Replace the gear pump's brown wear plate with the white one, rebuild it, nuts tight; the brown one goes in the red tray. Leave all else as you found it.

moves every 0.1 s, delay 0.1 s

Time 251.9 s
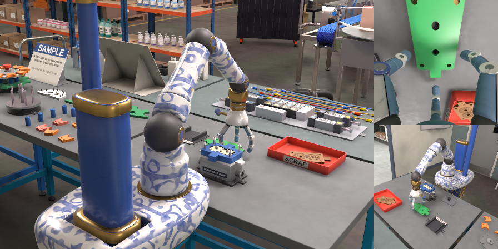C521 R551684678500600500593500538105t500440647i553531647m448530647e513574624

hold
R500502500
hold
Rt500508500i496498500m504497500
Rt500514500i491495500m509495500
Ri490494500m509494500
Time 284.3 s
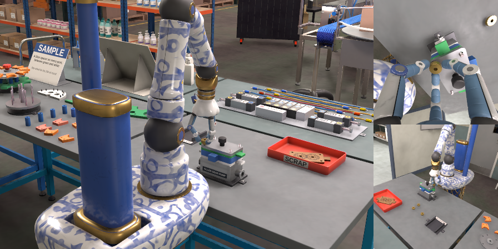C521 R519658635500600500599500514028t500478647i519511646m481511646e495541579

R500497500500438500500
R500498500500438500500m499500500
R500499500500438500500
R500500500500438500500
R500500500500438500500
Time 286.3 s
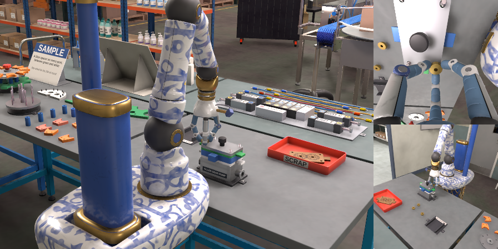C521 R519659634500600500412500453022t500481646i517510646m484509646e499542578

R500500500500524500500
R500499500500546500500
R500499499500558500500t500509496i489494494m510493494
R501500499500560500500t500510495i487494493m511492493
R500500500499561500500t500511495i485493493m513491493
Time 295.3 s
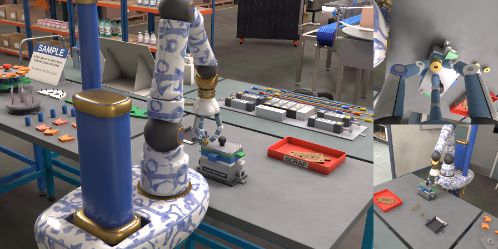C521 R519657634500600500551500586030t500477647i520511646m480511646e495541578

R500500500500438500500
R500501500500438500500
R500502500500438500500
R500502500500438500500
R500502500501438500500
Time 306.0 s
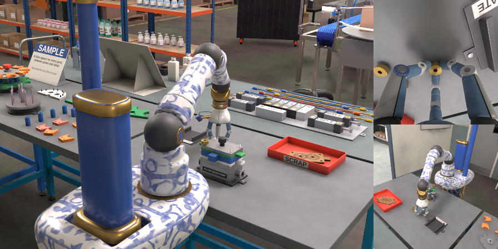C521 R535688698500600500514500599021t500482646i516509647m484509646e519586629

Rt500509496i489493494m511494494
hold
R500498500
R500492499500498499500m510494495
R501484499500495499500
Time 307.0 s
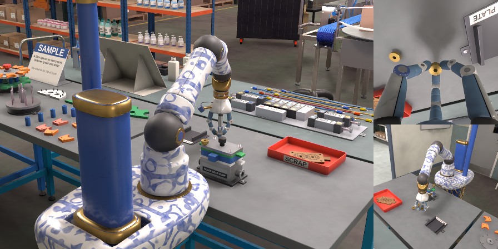C521 R536675695500600500501500600020t500482646i515509646m485509646e519577624

R504476482500492500500t500513494i484490491m514491492
R506470471500488500500
R508469462500483500500
R509472454499480500500
R509476450499477500500
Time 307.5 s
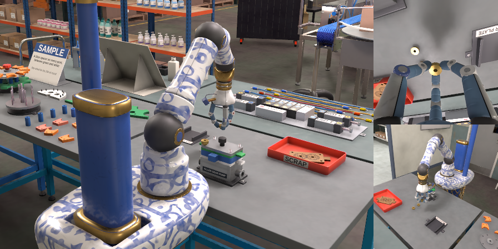C521 R539662681501600501479499598019t500482646i515509646m485509646e520562608

R510481448499472501500
R511485447499468501500
R511488446499461500500
R511489446500454500500
R510491450500449500500
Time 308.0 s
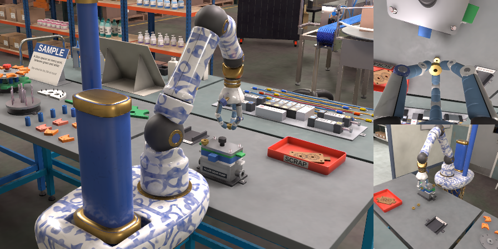C521 R543653653501600501428500569019t500482646i515509646m485509646e518549586

R510494454499446500500
R508498460499445499500
R507501467500448500500
R505504476500458500500
R503506486499469500500
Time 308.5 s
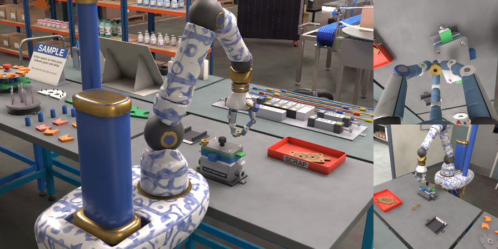C521 R548652632500600501401500483019t500482646i515509646m485509646e514544573

R501508493499481500500
R500508498500491500500
R500505499500497500500t500511495i488491493m511493494
Rt500509496i490492495m509494496
hold
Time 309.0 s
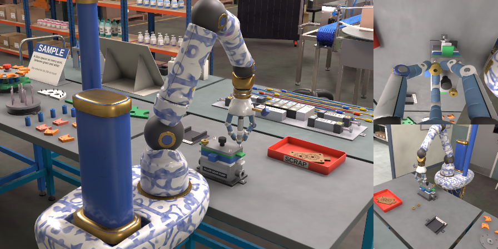C521 R548656629500600500409500459020t500482646i515509646m485509646e516545573

hold
R500501500m509494495
R500502501500499499500
R501503501
R500503500
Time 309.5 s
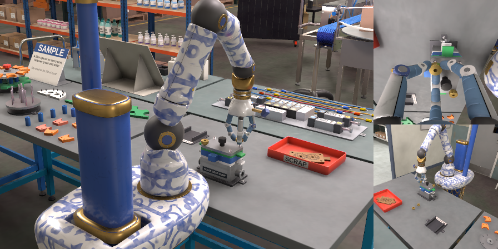C521 R548656630501600500409500459020t500482646i516509647m485509646e517545573

R500504500
R500504500
R500504500
R500504500
R500504500
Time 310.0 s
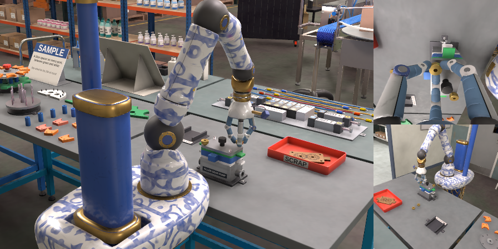C521 R548658630501600500409500459020t500482646i516509647m485509646e518546574

R500503500
R500503500t499510495i488493493m509493495
R500500500t499511495i486492493m511492494
Rt499511495
Rt499511495i487492493
Rt499511495
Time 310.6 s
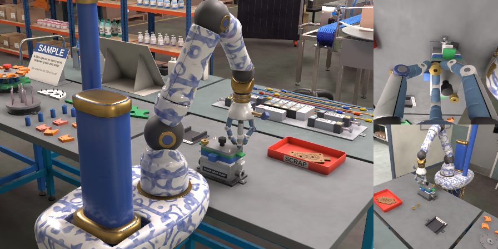C521 R548659629501600500409501459020t500482646i515509646m485509646e518546574

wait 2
R500500500500523500500t499509496i489493495m508494496
R500500500500547501500
R500500500500557501500t499510495i489493494m509493495
R500500500500557500500t499512495i487492493m511492494
R500500500500557500500t499513494i485491492m512491493
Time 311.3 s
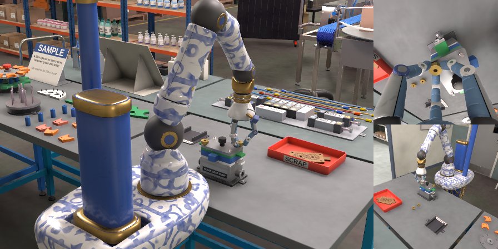C521 R548659630500600500405500531020t500482646i515509646m485509646e515545576

R500501500500558500500t499513494i484490491m513490492
R500501500500557500500t499513494
R500500500500557500500t499513494
R500500500500557501500
R500501500500558501500
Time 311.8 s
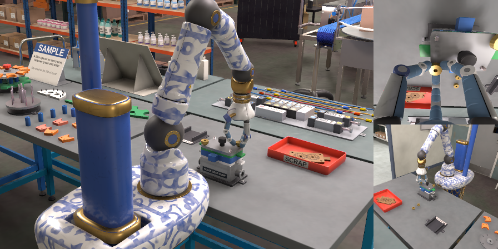C521 R548659630501600500479500598019t500482646i515509646m485509646e512545579

R500501500500558500500
R500500499500558500500
R500500499500557500500
R500501499500557500500
R500501499500557500500
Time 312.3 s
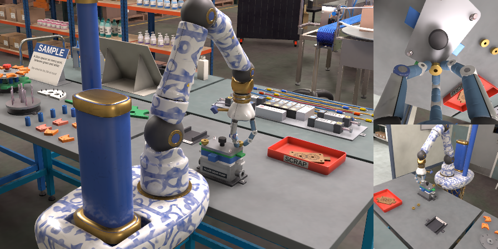C521 R548659630501600500574499568019t500483646i515509646m485509646e509544582

R500500499500558500500
R500500499500558500500
R500501499501557500500
R500501499501557500500
R500500499500557500500e499500502
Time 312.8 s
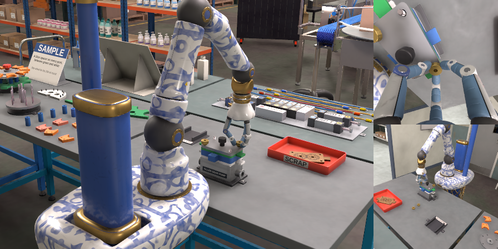C521 R548659630501600501595500470019t500482646i515509646m485509645e506544584

R500501500500557501500
R500501499500558500500
R500500499500558500500t499514494i485491492m512490493
R500501500500555500500t499510495i489493494m509492495
R500501500500541500500t500504498i496498498m503497498
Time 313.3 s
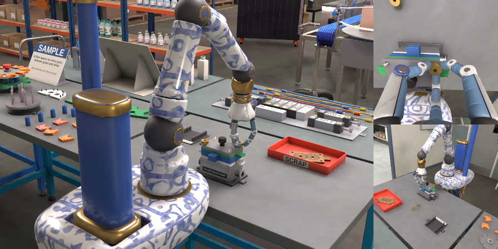C521 R548659630500600500523500403019t500482646i515509646m485509645e505544585

R500500500500522500500t500499500i501500500m500501500
R500500500500495500500t500499500i501501500m499501500
R500499500500470500500t500498500i501501500m498501500
R500498500500452500500t500498500i502501500m498501500
R500497500500444500500
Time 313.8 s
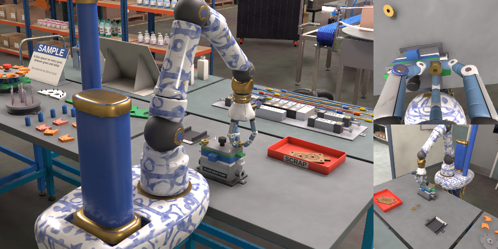C521 R548659630500600500542500409025t500479646i517511647m483511646e505544585

R500497500500441500500
R500497500500440500500t500499500i502501500m499500500
R500497500500439499500m499500500
R501497500500439499500t500499500m498500501
R500497500500440500500
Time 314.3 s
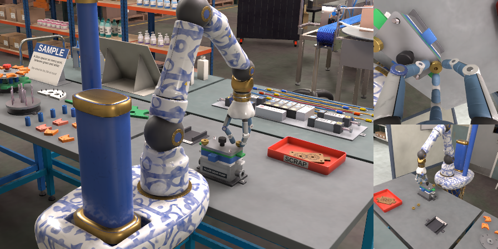C521 R548657630501600500600499495029t500478646i520512647m481511646e506544582

R500498500500440500500
R500498500500439500500
R500499500499439500500
R500500500499440500500
R500500500500440500500
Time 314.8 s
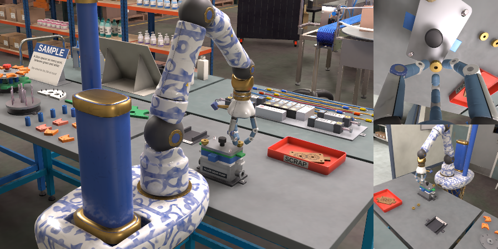C521 R548657630501600500550500587030t500477646i520512647m480511647e509544580

R500500500500440500500
R500501500500440500500
R500502500500439500500
R500502500500440500500
R500501500500440499500
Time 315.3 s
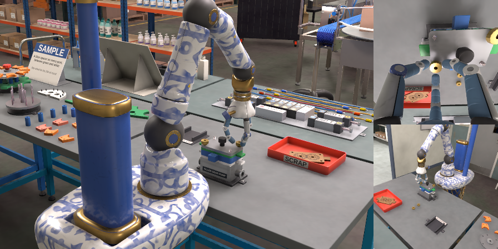C521 R548657630500600500446500584030t500477646i520512647m480511647e511544578

R500501500500440499500
R499502500500439500500
R500502500500442500500t500502500i498498500m503499500
R500501500500457500500t500505500i496497500m505498500
R500501500500474500500m505497500
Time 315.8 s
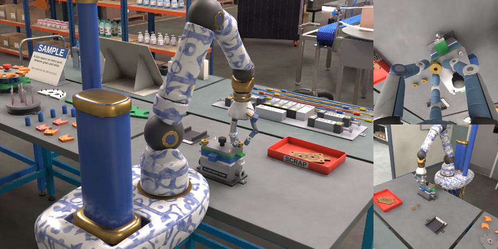C521 R548658630500600500400500500026t500479646i519510647m482510647e515545576

R500501500500488500500t500505500i495498500m505497500
R500501500501496500500t500502499i497499498m503498498
Rt500506497i491494495m509495495
Rt500511494i486491491m515491491
Rt500513494i485490492m517491491
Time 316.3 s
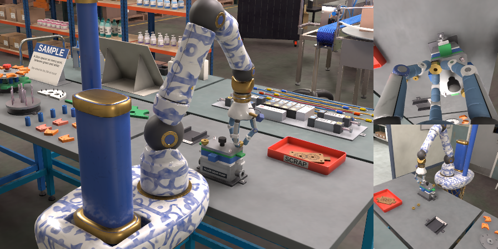C521 R548659630500600501401500489020t500482646i516510646m485509646e515545576

Ri485490492
R500499500500513500500
R500499500500535500500m515491491
R500500500499552500500
R500500500499558501500
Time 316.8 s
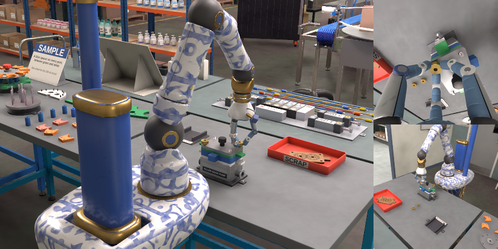C521 R548659630501600500405501532019t500482646i516508646m486510646e514545577

R500500499500559501500
R500500499500559500500i485492492m513490492
R500500499500559500500
R500500499500559500500
R500500499500559500500
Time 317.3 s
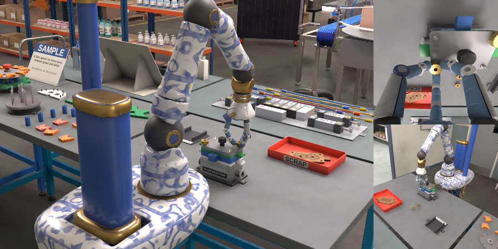C521 R548659630501600500482500598019t500482646i516509646m486510646e510544580

R500500499500558501500
R500500499500559501500i485491492m513489492
R500500499500559500500
R500500500500559500500
R500500500500559500500
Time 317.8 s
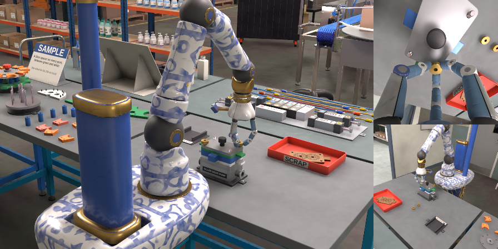C521 R548659630500600500578500563019t500482646i516509646m486510646e508544582

R500500500500559500500e498500501
R500500499500559500500
R500500499500558500500
R500500500500558500500
R500500500501559500500
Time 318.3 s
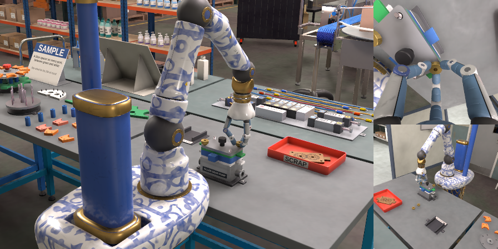C521 R548659630500600500593500463019t500482646i516509646m486509646e506544584

R500500500501559500500m512488492
R500500500500559500500
R500500500500558500500
R500500500500549500500t500507497i493495496m507494496
R500500500500534500500t500501500i501500500m501500500
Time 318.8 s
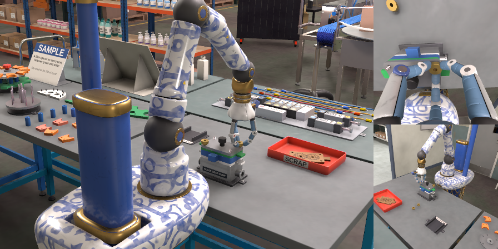C521 R548659630500600501517501401020t500482646i515509646m485509646e504544586

R500499500499510500500t500499500m500501500
R500499500500482500500t500499500i501501500m499501500
R501498500500460500500t500498500i501501500m498501500
R501498500500447499500i502501500
R500498500500442499500t500498499m498501499
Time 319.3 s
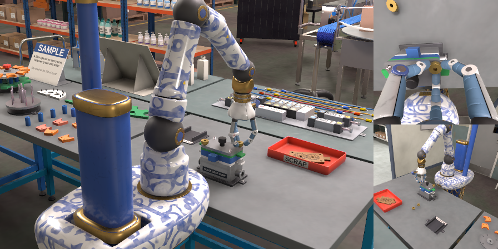C521 R548658630501600500551500414026t500478647i518510646m483511647e504544585

R500497500500440500500t500499499i501500500
R500497500499440500500m499501500
R500498500500440500500i501500500m499501500
R500498500500439500500i501501500m499500501
R500497500500439500500
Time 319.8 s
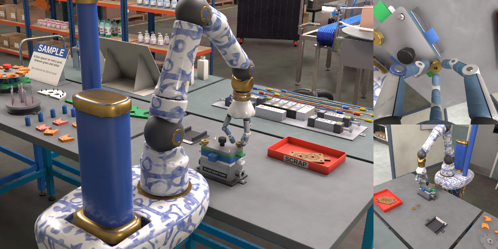C521 R548657630501600500600499506028t500477646i519511646m481511646e506544582

R500498500500440500500m499500500
R500499500499440500500t500499501m499500500
R500500500499440500500
R500500500500440500500
R500500500500440500500
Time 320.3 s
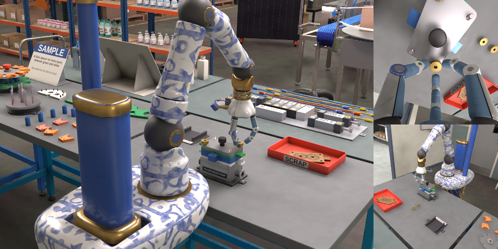C521 R548657630501600500540500591030t500476647i520511646m480511646e508544580

R500501500500440500500
R500502500500439500500
R500502500500439500500
R499502500500440500500
R499502500500440499500
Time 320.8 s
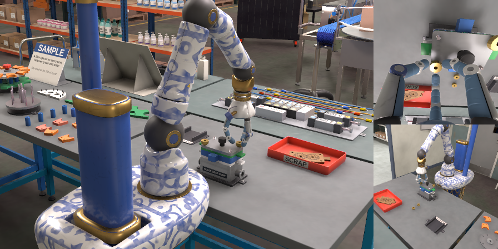C521 R548657630500600500437500578030t500476647i520511646m480511646e511544579

R500502500500440499500
R500502500500440500500
R500502500500449500500t500506500i496498500m504498500
R500502500500465500500
R500501500500481500500t500506500i496498500m504498500
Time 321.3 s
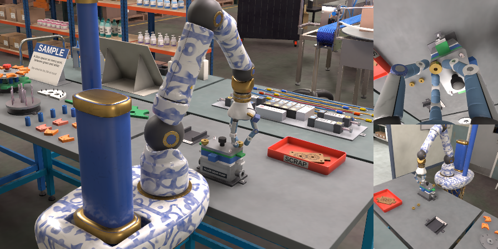C521 R548659630500600500400500496025t500480647i518510647m482510646e514545577

R500500500500492500500t500501499i496497500m504498500
Rt500504499i497498499m503498499
Rt500509496i491494495m509495495
Rt500514494i486491492m514492492
R500500500501513500500t500515493i485490491m516491491
R500500500500536500500
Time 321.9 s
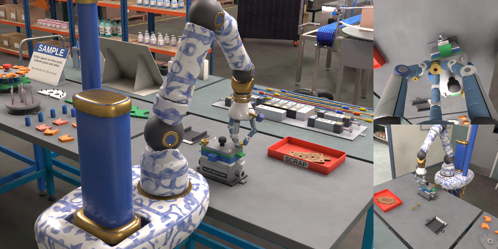C521 R548659630500600500400500490020t500482647i515510646m485509646e514545577

R500500500500552500500t500509496i490493495m509493495
R500500500500558500500t500510495i490493494m509492494
R500500500500559500500t500512494i488492493m511491493
R500500500500559501500t500513494i486491492m513490492
R500500500500559501500t500514494i485491492
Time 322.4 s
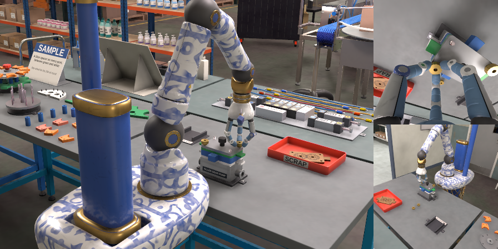C521 R548659630501600500434500576020t500482646i515509646m485509646e511545580

R500500499500559500500
R500500499500559500500
R500500500500559500500
R500500500500559501500
R500500500500558500500
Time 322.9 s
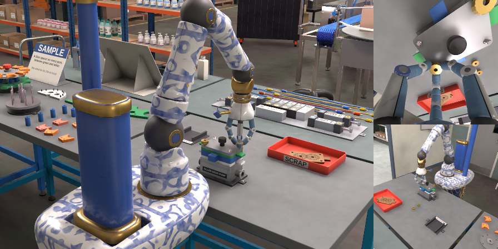C521 R548659630501600500535500594019t500483647i515510646m485510646e509544582

R500500500500559500500
R500500500500559500500
R500500500501559500500
R500500500501558500500i486490491m512489492e498500500
R500500500500558500500
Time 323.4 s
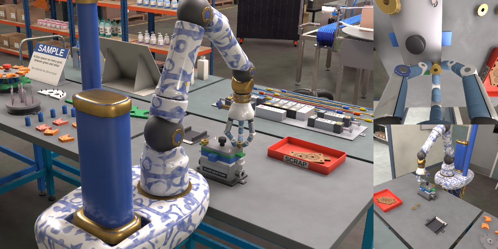C521 R548659630500600500599500515019t500483647i515510646m485510646e506544584

R500500500500559500500
R500500500500559500500
R500500499500559500500
R500500500500559500500
R500500500500559500500
